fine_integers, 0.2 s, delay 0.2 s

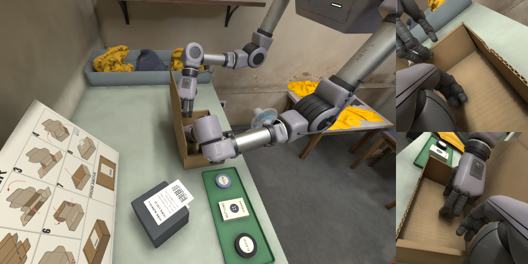R 468 -49 84, 0 0 -100, 41 91 0, 44, tips 15 17 124, 23 76 125, 5 76 126, -11 40 66, -27 37 60. L 470 95 17, 1 0 -100, -3 100 0, 54, tips 14 -11 124, 23 -79 125, 5 -81 125, -11 -41 65, -27 -38 58. Base. Camera 628 547 566, -23 -68 -70, -96 26 7
46776,-4860,8379,6540,30724,-5,4360,1461,1737,12408,2308,7570,12528,500,7625,12563,-1131,4017,6628,-2699,3737,5972,47002,9499,1717,-473,31356,35,5376,1441,-1126,12426,2341,-7911,12492,500,-8093,12493,-1137,-4052,6497,-2712,-3787,5826,0,0,0

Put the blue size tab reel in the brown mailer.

45658,-10345,11840,3058,31264,306,5186,1469,1323,12484,2400,7981,12526,500,8041,12560,-1120,4000,6704,-2693,3718,5990,46515,9568,8166,-428,31426,-18,6347,1542,-826,12426,2441,-8611,12492,500,-8593,12493,-1138,-4051,6508,-2713,-3788,5902,-8,0,1
